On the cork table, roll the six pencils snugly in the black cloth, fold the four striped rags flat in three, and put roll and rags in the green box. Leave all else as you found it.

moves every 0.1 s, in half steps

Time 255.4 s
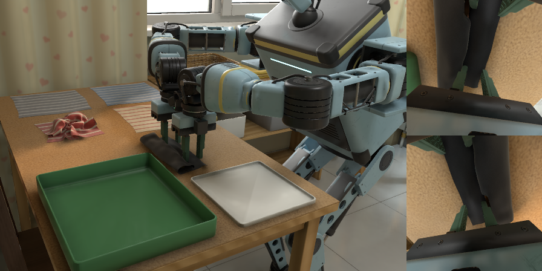C524 R484629519500600499414500448032e473566596 L499628494499600498586501552032e557568445

R500508500 L500508500
R500510500 L500510500
R500508500500500500497 L500508500
R500510500500500500490 L498510499
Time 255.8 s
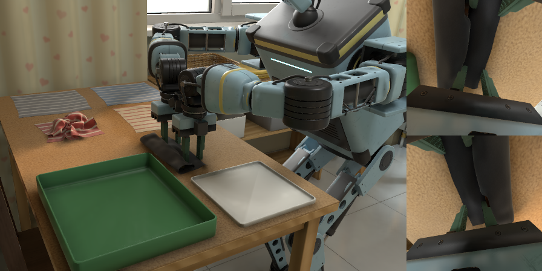C524 R484630519500600499414500448030e473567596 L500629494499600498586502552032e557569445

R498508499 L498508499
R498508499500500500509
hold
L500508500500500500500
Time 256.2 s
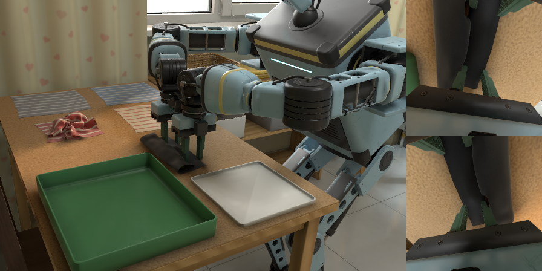C524 R484630519500600499414500448032e473567596 L500629494500600499586501552033e557569445

R500506500
L498506499
hold
R500508500
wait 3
L500508500501500498500
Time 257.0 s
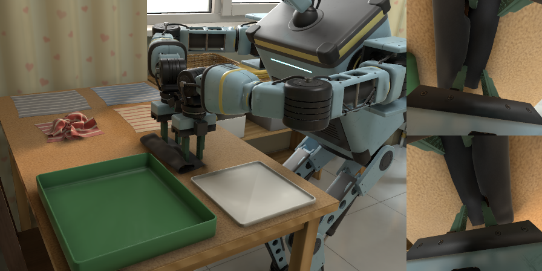C524 R484630519500600499414500448032e473567596 L500629494500600499586501552033e557569445

R500506500
hold
R500508500
hold
L500506500
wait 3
R500506500501500498500
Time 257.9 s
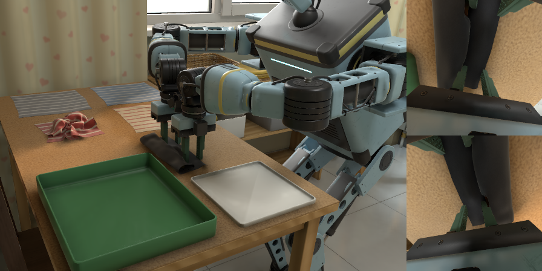C524 R484630519500600499414500448032e473567596 L500629494500600499586500552032e557569445

L498508499
R500508500
hold
hold
L500506500
hold
L500508500
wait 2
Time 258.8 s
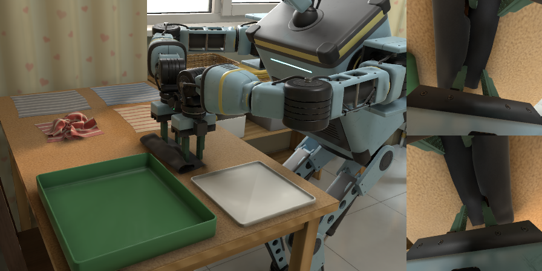C524 R484630519501600500414500448032e473567596 L500629494500600499586500552032e557569445

R500506500500500500496 L500508500500500500496
R500508500
hold
L498506499
